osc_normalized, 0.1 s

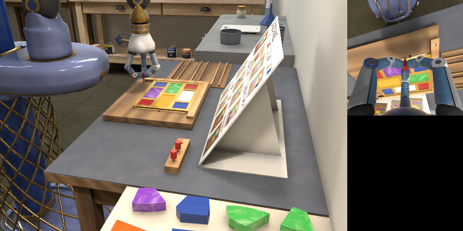R 363 52 61, 0 -1 -100, 70 72 0, 9, tips 0 -12 131, 11 6 132, -11 6 132. Base. Camera 739 -929 435, -24 86 -45, 97 26 -2

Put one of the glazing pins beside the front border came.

[0.000, 0.000, 0.000, 0.000, 0.000, 0.000, 1.00, 0.000, 0.000, 0.000, 0.000, 0.000, 0.000, 0.000, 0.000, 0.000, 0.000, 0.000, 0.000]
